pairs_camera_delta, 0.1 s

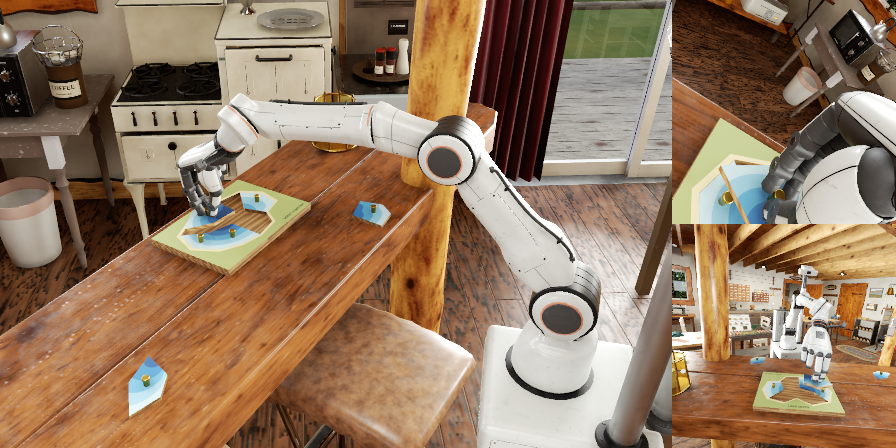R -292 -38 1511, 2 79 61, -79 -36 50, 3, tips 22 53 176, 34 77 178, 9 78 178, -15 60 79, -31 59 72. Base. Camera 895, 0 -83 -55

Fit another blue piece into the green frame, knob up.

position x=-13 y=+0 z=+36 rotation rx=+1.5 ry=+7.1 rz=+4.6 grip=-3 thumb thumb_x=+1 thumb_y=+13 thumb_z=-4 index index_x=-2 index_y=-6 index_z=-2 middle middle_x=-1 middle_y=-7 middle_z=-3 ring ring_x=+0 ring_y=+0 ring_z=+0 little little_x=+1 little_y=+0 little_z=+0 | base forward=+0 left=+0 turn_left=+0.0
